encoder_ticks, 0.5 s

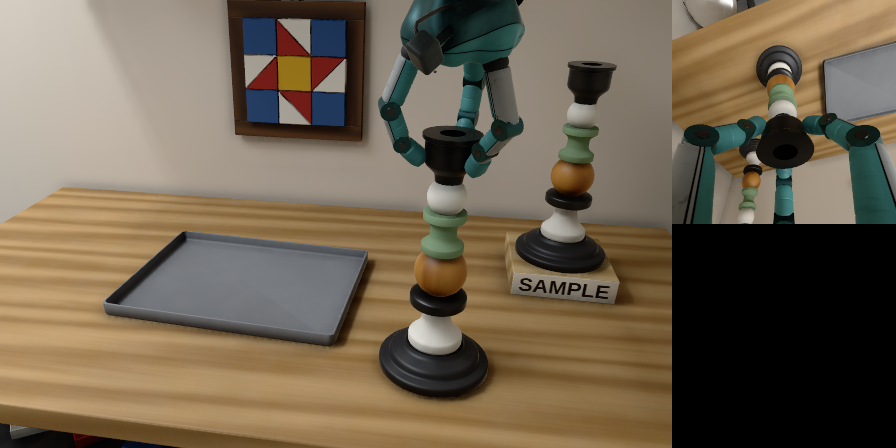R joints 9 64 38 -33 -109 -67, 665 -138 1092, 21 3 -98, 60 79 15, 44, tips 0 -30 152, 26 15 152, -27 15 152. Torso joints 792. Base. Camera 129 -210 1249, 87 30 -40, 33 -94 1
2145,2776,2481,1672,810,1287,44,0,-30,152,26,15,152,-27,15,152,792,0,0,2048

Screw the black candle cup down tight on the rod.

2185,2675,2705,1794,1033,648,51,0,-33,152,29,16,152,-29,17,152,792,0,0,2048
